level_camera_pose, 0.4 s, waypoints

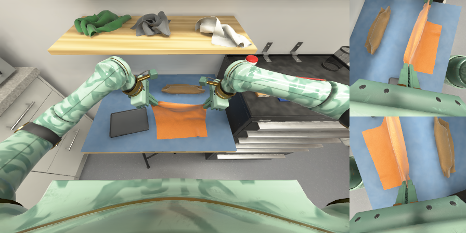R 144 428 326, -25 95 20, 4 -20 98, 3. L -87 404 325, 41 89 20, 9 18 -98, 2. Base. Head 0 58. Camera 1381, 0 85 53, 100 0 0
R536607332475595520504480598003 L478601331541589520509518402002 B500500500 E500500

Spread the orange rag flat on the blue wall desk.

R536610336475594523505477597001 L478604335541588524510521403000
